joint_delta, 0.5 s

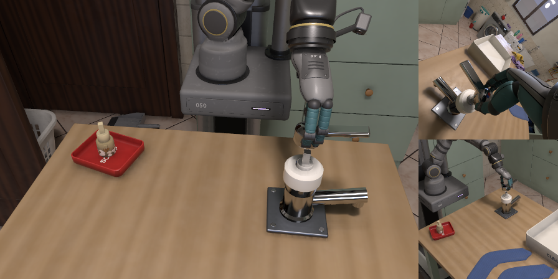R joints 104 -32 108 88 29 46 2, 541 184 176, 0 -1 -100, 100 3 -1, 31, tips 13 15 105, 18 58 105, 3 60 105. Torso joints 458. Camera 985 105 516, -76 -12 -63, -14 99 -3

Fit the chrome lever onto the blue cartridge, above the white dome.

R517496518506515482485485t503527492i499481494m501490497
